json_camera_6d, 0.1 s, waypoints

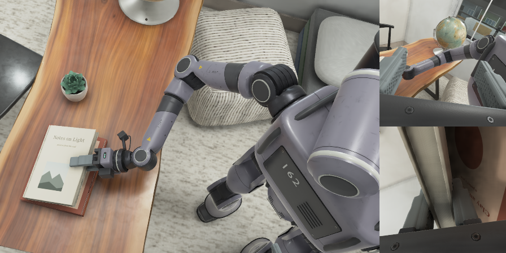R -332 111 1305, -97 9 21, 23 43 88, 27. L 120 260 861, -36 -86 36, 93 -34 11, 94. Camera 2142, 15 -37 -92
{"right": {"position": [-0.332, 0.111, 1.305], "rotation": [0.008, -0.899, 0.437, 0.226, 0.428, 0.875], "gripper": 0.027}, "left": {"position": [0.120, 0.260, 0.861], "rotation": [-0.026, -0.377, -0.926, 0.933, -0.341, 0.113], "gripper": 0.094}}

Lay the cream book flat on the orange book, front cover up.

{"right": {"position": [-0.331, 0.111, 1.304], "rotation": [0.007, -0.900, 0.435, 0.216, 0.426, 0.878], "gripper": 0.067}, "left": {"position": [0.121, 0.260, 0.861], "rotation": [-0.025, -0.377, -0.926, 0.933, -0.341, 0.114], "gripper": 0.094}}
